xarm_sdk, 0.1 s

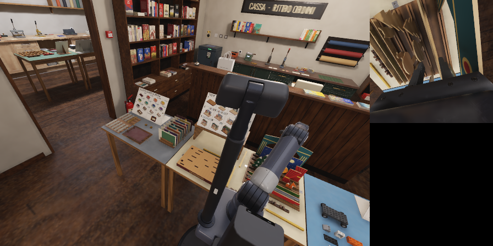R 657 -179 192, 0 1 -100, 100 -4 0, 37. Base. Camera -453 137 972, 73 36 -58, 49 -87 9
arm.set_servo_cartesian([656.6, -179.3, 192.2, -179.8, -0.3, 87.9])
arm.set_gripper_position(284)
base.move(0.0, 0.0, 0.0)

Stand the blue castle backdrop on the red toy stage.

arm.set_servo_cartesian([656.5, -179.5, 187.4, -179.8, -0.3, 87.9])
